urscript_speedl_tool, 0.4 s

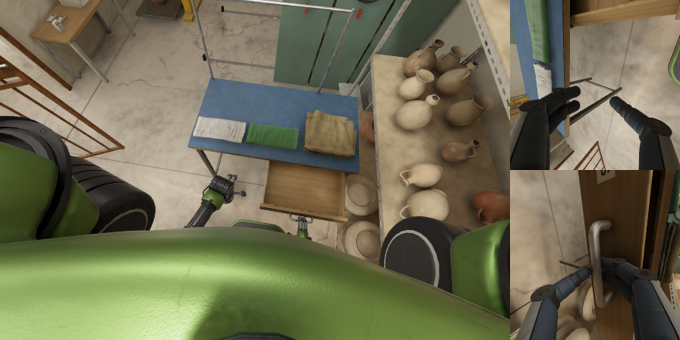R 252 1081 108, 13 59 80, 10 -81 58, 11, tips 0 -14 144, 12 14 146, -12 14 146. L -112 914 274, 10 79 61, -12 61 -78, 42, tips 0 30 146, 12 -29 147, -12 -29 146. Base. Camera 1800, 0 93 36, 100 0 0

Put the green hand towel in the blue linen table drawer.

speedl(in_tool([-0.001, -0.001, -0.014, 0.06, 0.00, -0.01]), a=5) # right
rq_move(201) # right
set_thumb([0.000, -0.013, 0.003]) # right
set_index([0.000, 0.011, 0.002]) # right
set_middle([0.000, 0.011, 0.002]) # right
speedl(in_tool([0.000, 0.000, -0.001, 0.00, 0.00, 0.00]), a=5) # left
rq_move(170) # left
set_thumb([0.000, 0.000, 0.000]) # left
set_index([0.000, 0.000, 0.000]) # left
set_middle([0.000, 0.000, 0.000]) # left
set_base([0.000, 0.000, 0.000])
